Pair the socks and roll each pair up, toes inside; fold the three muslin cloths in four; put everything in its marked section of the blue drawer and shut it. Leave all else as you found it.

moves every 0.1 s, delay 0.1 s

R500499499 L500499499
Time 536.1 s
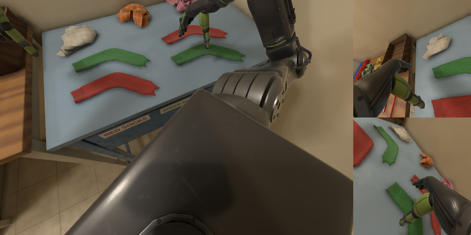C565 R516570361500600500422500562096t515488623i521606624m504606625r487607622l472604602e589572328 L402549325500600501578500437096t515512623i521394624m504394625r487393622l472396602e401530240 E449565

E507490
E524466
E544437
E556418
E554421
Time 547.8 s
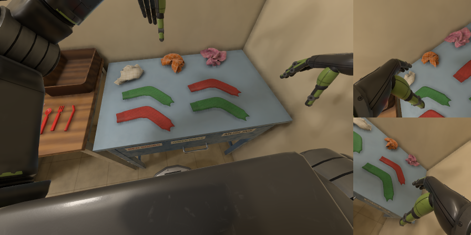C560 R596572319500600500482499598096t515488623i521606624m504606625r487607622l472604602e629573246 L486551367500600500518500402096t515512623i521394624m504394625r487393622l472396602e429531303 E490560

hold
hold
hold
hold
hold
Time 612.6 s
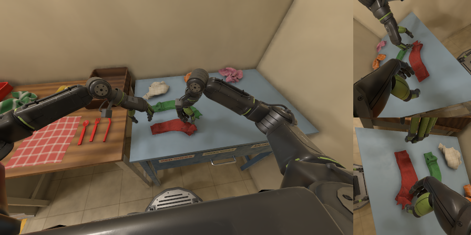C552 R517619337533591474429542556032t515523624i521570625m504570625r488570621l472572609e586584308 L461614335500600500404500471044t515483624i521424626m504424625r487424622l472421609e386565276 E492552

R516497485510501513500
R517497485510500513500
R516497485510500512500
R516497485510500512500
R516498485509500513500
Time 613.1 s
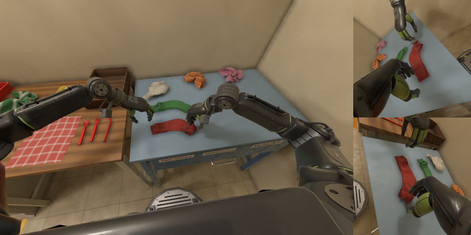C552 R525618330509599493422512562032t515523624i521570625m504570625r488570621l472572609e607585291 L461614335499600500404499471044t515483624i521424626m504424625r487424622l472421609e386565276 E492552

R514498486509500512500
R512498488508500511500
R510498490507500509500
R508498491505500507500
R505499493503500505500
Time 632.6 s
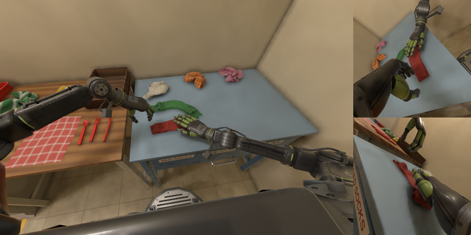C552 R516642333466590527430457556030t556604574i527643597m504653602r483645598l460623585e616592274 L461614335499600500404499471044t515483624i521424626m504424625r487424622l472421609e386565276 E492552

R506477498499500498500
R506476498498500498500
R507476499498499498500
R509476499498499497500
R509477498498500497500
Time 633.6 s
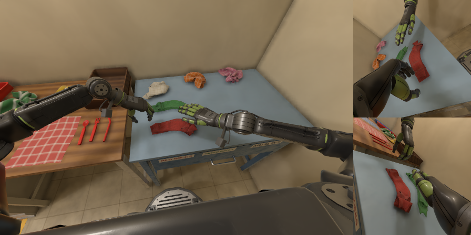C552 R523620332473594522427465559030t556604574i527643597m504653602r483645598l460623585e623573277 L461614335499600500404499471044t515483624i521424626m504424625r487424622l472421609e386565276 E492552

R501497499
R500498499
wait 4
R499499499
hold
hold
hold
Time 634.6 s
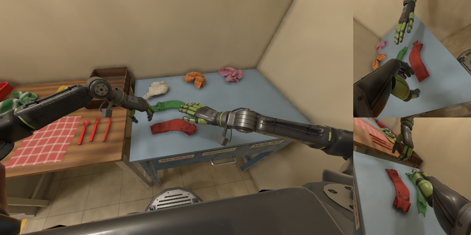C552 R524619332473594521427466559030t556604574i527643597m504653602r483645598l460623585e623572278 L461614335499600500404499471044t515483624i521424626m504424625r487424622l472421609e386565276 E492552

Rt503498502i499498502
Rt519481512i498491510m500493506r500498502
Rt521453530i496482517m500481515r502489510l502497504
Rt499425544i495468523m500466520r503479517l505494507
Rt456410539i496475516m500466516r504474518l509488512
Rt442429521i498481510m500476509r503480511l509487512
Rt459460505m500486503r502482508l506490509
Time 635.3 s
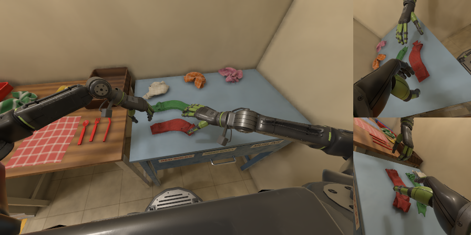C552 R524619332473594521427466559082t549517625i521611622m504616624r486621616l467614595e623572278 L461614335499600500404499471044t515483624i521424626m504424625r487424622l472421609e386565276 E492552

Rt482481497l503495504
Rt491492498l502496503
Rt494511500i500488502m499487500r500486500l501490506
Rt496510501
Rt499514500i500487500m500489499r500489500l501491504
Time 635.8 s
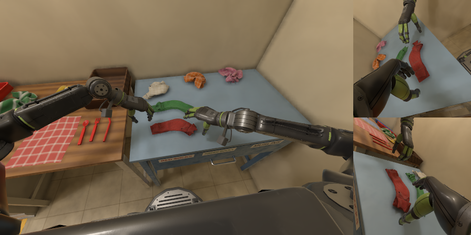C552 R524619332473594521427466559096t516491624i521603625m504604626r488604622l472603603e623572278 L461614335499600500404499471044t515483624i521424626m504424625r487424622l472421609e386565276 E492552

Rt499511500i500491500m500489500r500488500l501491503
Rt500511500i500490500m500488500r500488500l501493503
Rt500514500i500489500m500488500r500488500l500483502
Rt500511500i500490500m500488500r500488500l500486501
Rt500503500i500494500m500497500r500496500l500494500
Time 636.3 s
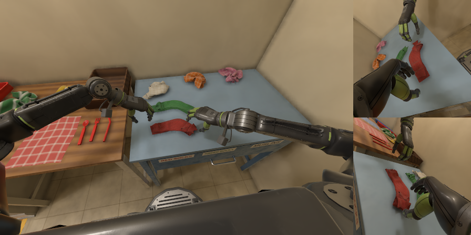C552 R524619332473594521427466559057t515512625i521583626m504584625r488583622l473586610e623572277 L461614335499600500404499471044t515483624i521424626m504424625r487424622l472421609e386565276 E492552

Rt501509498i500495499m500496499r500495500l500499499
Rt500502500i500496500m500496500l500499500
Rt500511498i500492499m500495499
Rt502525493i500484497m500491498l500499500
Rt500498500i500501500m500499500
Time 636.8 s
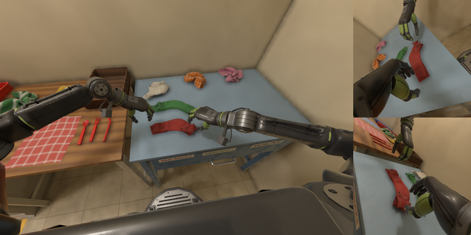C552 R524619332473594521427466559033t515525623i521571625m504574625r488575622l473577610e623572277 L461614335499600500404499471044t515483624i521424626m504424625r487424622l472421609e386565276 E492552

Rt499490502i500506501
R499500499
hold
R500501499
R500501499501500500500
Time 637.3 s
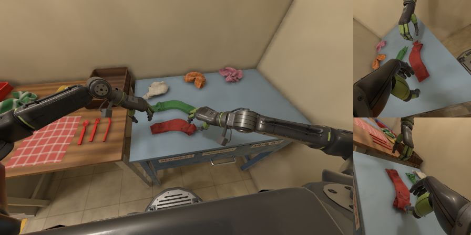C552 R523619332473594521427466559038t515521624i521574625m504574625r488575622l473576609e623572278 L461614335499600500404499471044t515483624i521424626m504424625r487424622l472421609e386565276 E492552

R500501499
R499501499
R499502500
R500502500
R500502499
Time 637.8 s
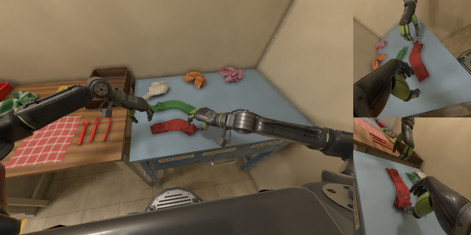C552 R523620332473594521427466559039t515520624i521574625m504574625r488575622l473576609e623573278 L461614335499600500404499471044t515483624i521424626m504424625r487424622l472421609e386565276 E492552

R500502498
R499502499
R499502499
R499502499
R499503500
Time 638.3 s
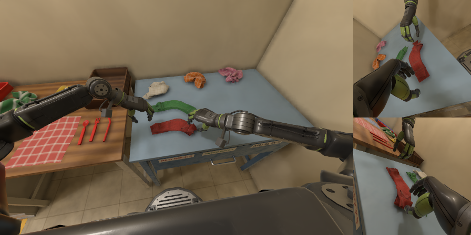C552 R523622332473594521427466559039t515520624i521574625m504574625r488575622l473576609e623573277 L461614335499600500404499471044t515483624i521424626m504424625r487424622l472421609e386565276 E492552

R499505500
R499507499
R499508499
R499509500
R499510500
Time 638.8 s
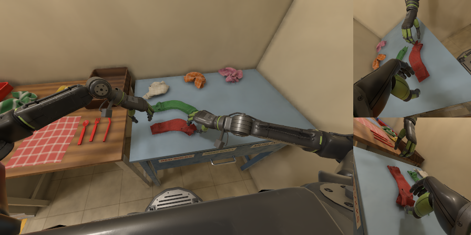C552 R523626332473594521426466559039t515520624i521574625m504574625r488575622l473576609e622575277 L461614335499600500404499471044t515483624i521424626m504424625r487424622l472421609e386565276 E492552

R498510500
R497508501
R497506501
R498505501
R497504501
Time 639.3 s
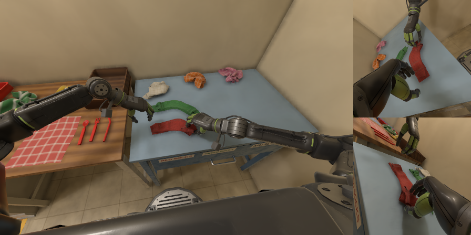C552 R522631333473594521426466559039t515520624i521574625m504574625r488575622l473576609e620579278 L461614335499600500404499471044t515483624i521424626m504424625r487424622l472421609e386565276 E492552

R497502501
R498501501e498499504
hold
hold
hold
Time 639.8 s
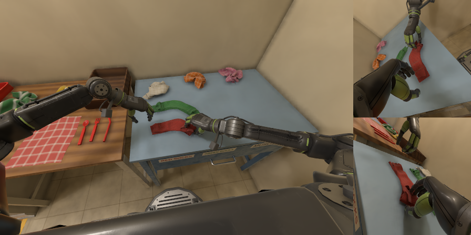C552 R521633334473594521426466558039t515520624i521574625m504574625r488575622l473576609e619580279 L461614335499600500404499471044t515483624i521424626m504424625r487423622l472421609e386565276 E492552

hold
Rt501499500
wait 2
Rt500504500i500495500m500496500r500495500l500495500
R499500500
Ri500495500m500496500r500495500l500495500
R498500500t500504500i500495500m500496500r500495500l500495500
Ri500495500m500496500r500495500l500495500
R499500499t500503500i500495500m500496500r500495500l500495500
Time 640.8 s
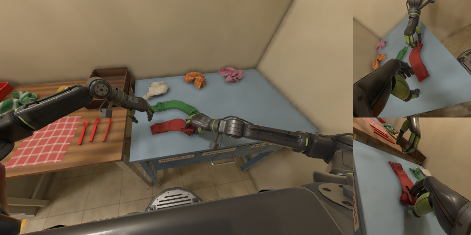C552 R521633334473594521426466559028t515525624i521567625m504568625r488568622l472569609e619580280 L461614335499600500404499471044t515483624i521424626m504424625r487424622l472421609e386565276 E492552

R499500499t500503500i500495500m500496500r500495500l500495500
R499500500t500504500i500495500m500496500r500495500l500495500
R499500500i500494500m500496500r500495500l500495500
R498500500t499504500i500494500m500496500r500495500l500495500
Rt500504500i500494500m500496500r500495500l500494500
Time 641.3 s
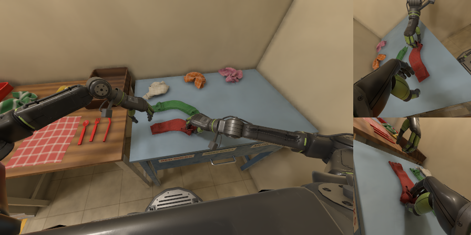C552 R520634335473594521426466559017t515529624i521560626m504563625r488561622l472562609e619581280 L461614335499600500404499471044t515483624i521424626m504424625r487424622l472421609e386565277 E492552

R499501500t500504500i500494500m500495500r500494500l500494500
Rt500504500i500494499m500495500r500494500l501494500
Rt500504500i500493499m500495500r500494500l501494500
Rt500505500i500494499m500495500r500494500l500494500
R499501500t500506500i500494499m500495500r500495500
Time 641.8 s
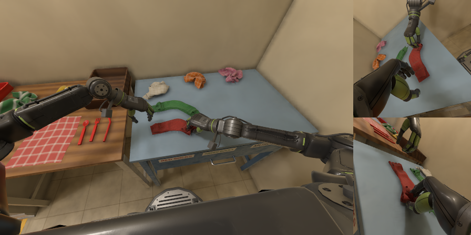C552 R520634335473594521426466558006t515533624i521553626m504556625r487552622l472553610e618581280 L461614335499600500404499471044t515483624i521424626m504424625r487424622l472421609e386565277 E492552

Rt500507499m500494499
R500501499t500502499i500497499m500494499
Rm500493499
Rt501513496i499493497m501497498
Rt503530488i498484493m501493495
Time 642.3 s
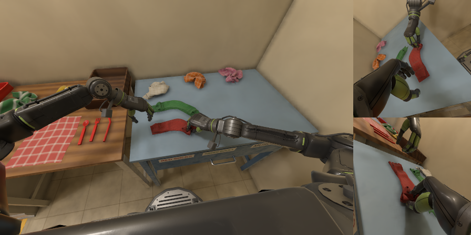C552 R520634335473594521426466558003t515533625i522552626m503551626r487548622l472549609e618581280 L461614335499600500404499471044t515483624i521424626m504424625r487424622l472421609e386565277 E492552

Rt506544478i497477489m501490493
Rt506546474i496475487m501487492
Ri494475487m502487493
Ri496472486
Rm503487493
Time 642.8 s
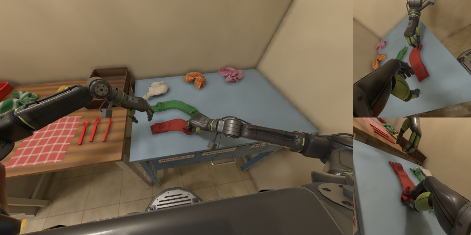C552 R520634335473594521426466558000t515538624i522553626m504553626r487547622l472549609e618581280 L461614335499600500404499471044t515483624i521424626m504424625r487424622l472421609e386565277 E492552

hold
hold
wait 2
R499499500
R499498500
R498497500499500498500
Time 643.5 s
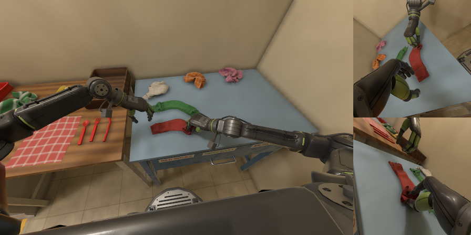C552 R520634335473594521426466559000t515538625i522552626m509553626r487547622l472549609e618581281 L461614335499600500404499471044t515483624i521424626m504424625r487424622l472421609e386565277 E492552

R497495501498500497500
R496493502497500496500
R495491503495499494500
R494489504494499492500
R494489504493500491500
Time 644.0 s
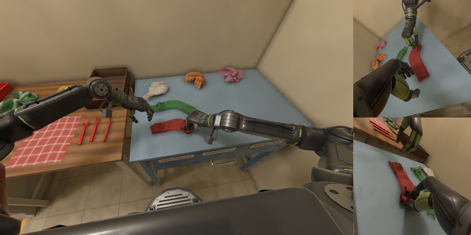C552 R518631336481597515424476560000t515538625i522552626m509553626r487547622l472549609e616579285 L461614335499600500404499471044t515483624i521424626m504424625r487424622l472421609e386565276 E492552

R493490504492500490500
R492491505491500489500
R492491505491500488500
R493491504492500489500
R495493503494500491500
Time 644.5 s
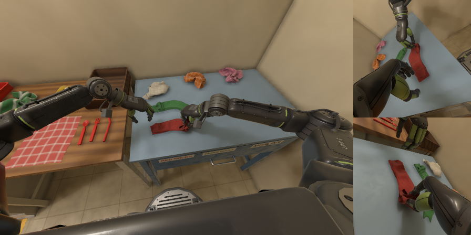C552 R515626339501600499422501562000t515538625i522551626m509553626r487547622l472549609e607575298 L461614335499600500404499471044t515483624i521424626m504424625r487424622l472421609e386565276 E492552

R496494502495500493500
R497495501496499495500
R498497500497499497500
R499498499499500499500
hold
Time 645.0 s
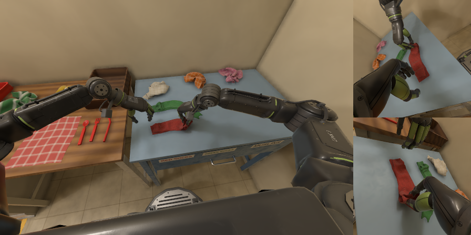C552 R514624339511599491422514561000t515538625i522551626m509553626r487547622l472549609e600573304 L461614335499600500404499471044t515483624i521424626m504424625r487424622l472421609e386565276 E492552

hold
hold
R500499500499500499500
R499498501498499497500
R497497501497498495500
R495496501495496493500
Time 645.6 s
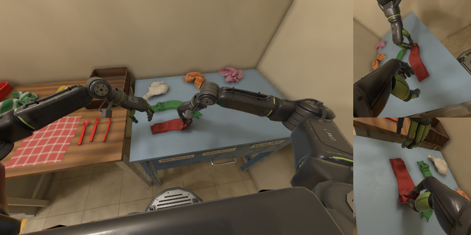C552 R513624340515598489422518560000t515538625i522551626m509553626r487547622l472549609e597572307 L461614335499600500404499471044t515483624i521424626m504424625r487424622l472421609e386565276 E492552

R494496503494495490500
R493495504493495488500
R492495503492494488500
R492496503492493489500
R491497503494493489500
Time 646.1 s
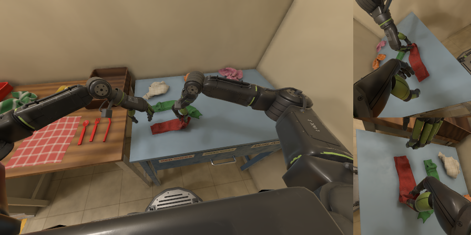C552 R510622342536591478423542548000t515538625i522551626m509553626r487547622l472549609e583568315 L461614335499600500404499471044t515483624i521424626m504424625r487424622l472421609e387565276 E492552

R490498502495492490500
R489500502495492491500
R489501503496492491500
R489502502497491492500e470494507
R490503501497491493500
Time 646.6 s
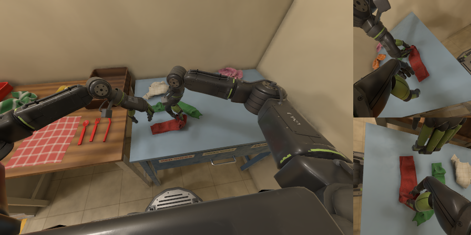C552 R505622343553582477425558533000t515538625i522551626m509553626r487547622l472549609e569566319 L461614335499600500404499471044t515483624i521424626m504424625r487424622l472421609e387565276 E492552

R492504501498493494500
R494506501499494495500
R496508500499495497500
R497509499499497498500
R498508499499498499500
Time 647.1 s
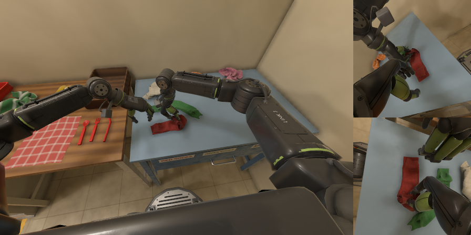C552 R502626344563575481428566522000t516538625i522551626m509553626r487547622l472549609e557566320 L461614335500600500404499471044t515483624i521424626m504424625r487424622l472421609e387565276 E492552

R499506500500498499500
R500504499
R500502499500499500500
R501501499
hold
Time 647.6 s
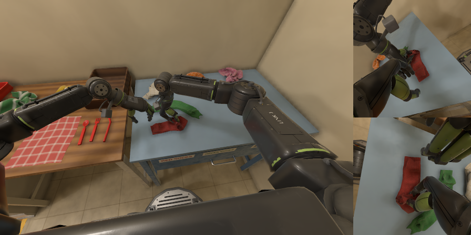C552 R501628344564575482428567520000t516538625i522551626m509553626r487547622l472549609e556567320 L461614335500600500404500471044t515483624i521424626m504424625r487424622l472421609e387565276 E492552

hold
hold
hold
hold
R502499499
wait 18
R500498500t505540478i497477488m496488493r500501500l500502500 L497499498
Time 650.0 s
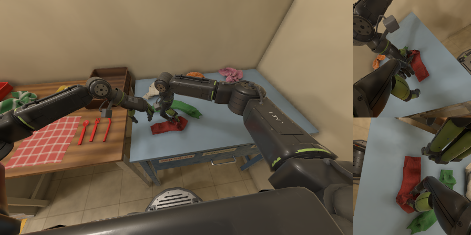C552 R501628344564575482428567520000t516538625i522551626m509553626r487547622l472549609e556567320 L461614335500600500404500471044t515483624i521424626m504424625r487424622l472421609e387565276 E492552

R498497500t502520491i499496498m496499498r499511501l499507501 L493499496
R497497500t500493499i500515501m499515500r499525502l498519501 L492499495
R498497500t500480500i499516499m501516500r499523500l500522500 L492499496
R498497500t500476501i499521498m500517499r501515499 L492499496
R498497499t500484501i499514499m499512500r501507498l501508499 L492499496
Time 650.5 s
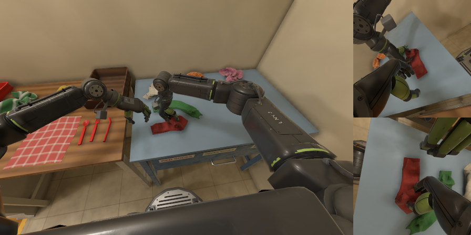C552 R500627345564575482428567520023t515528624i521565626m505566625r486570623l471569610e555567320 L457614333500600500404500471044t515483624i521424626m504424625r487423622l472421609e385565273 E492552

R498498499t500496500i500507500m500506500r501503499l501506499 L492499496
R497498500i501500500 L492498496
R497497500 L492498496
R498497500i500499500 L491499496
R498497500 L492499496
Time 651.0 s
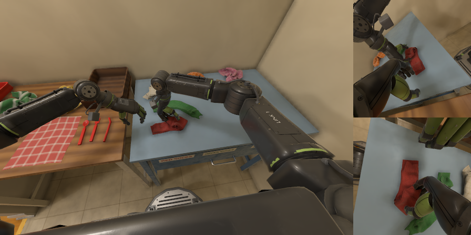C552 R498627345564575482428567520040t515519624i521574625m504575625r488575622l472577609e553567320 L452614332499600500404499471044t515483624i521424626m504424625r487423622l472421609e382564270 E492552

R498497500 L493499496
L496499497
hold
hold
R501498499 L500499499
R500495499500500501500 L498499498
